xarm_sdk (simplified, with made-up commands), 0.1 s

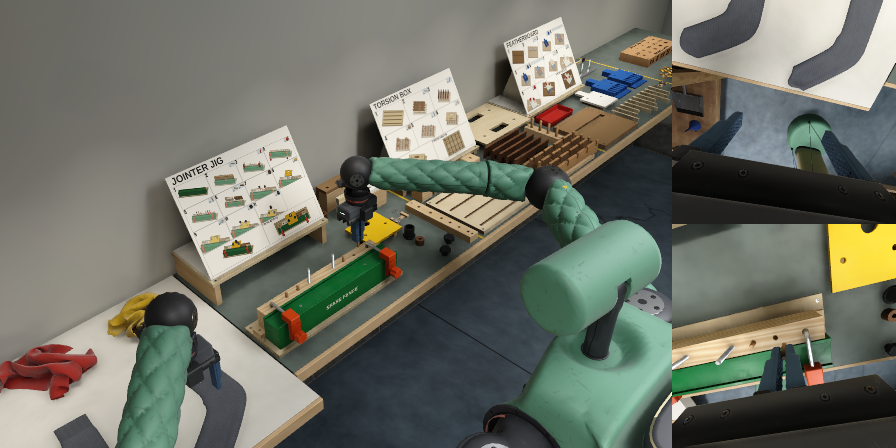R 860 -262 142, 0 0 -100, 0 -100 0, 6. L 599 451 272, 0 0 -100, 0 -100 0, 110. Base. Camera -220 821 1264, 60 -56 -58, -69 -72 -3
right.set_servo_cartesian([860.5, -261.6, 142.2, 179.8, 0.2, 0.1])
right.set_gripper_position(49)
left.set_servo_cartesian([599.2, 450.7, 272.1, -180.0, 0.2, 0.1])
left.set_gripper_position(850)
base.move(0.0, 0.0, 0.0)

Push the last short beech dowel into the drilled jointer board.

right.set_servo_cartesian([864.5, -247.6, 133.7, 180.0, 0.0, 0.0])
right.set_gripper_position(3)
left.set_servo_cartesian([599.2, 450.2, 272.9, -180.0, 0.1, 0.1])
